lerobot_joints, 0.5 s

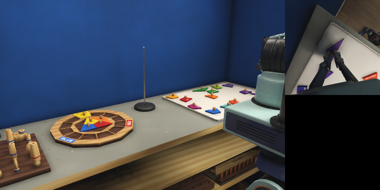R joints 77 83 68 45 -69 80 -82, 410 -563 34, 0 1 -100, -73 68 1, 12. Torso joints 359. Base. Camera -357 744 448, 81 -51 -30, -53 -85 -2
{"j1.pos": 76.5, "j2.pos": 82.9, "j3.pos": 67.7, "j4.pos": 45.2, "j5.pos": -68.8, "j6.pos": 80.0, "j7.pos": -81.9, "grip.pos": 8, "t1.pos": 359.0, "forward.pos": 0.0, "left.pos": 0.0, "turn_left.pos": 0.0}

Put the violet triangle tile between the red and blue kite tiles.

{"j1.pos": 77.4, "j2.pos": 80.6, "j3.pos": 67.9, "j4.pos": 47.8, "j5.pos": -67.7, "j6.pos": 80.8, "j7.pos": -80.3, "grip.pos": 0, "t1.pos": 359.1, "forward.pos": 0.0, "left.pos": -0.2, "turn_left.pos": 0.0}
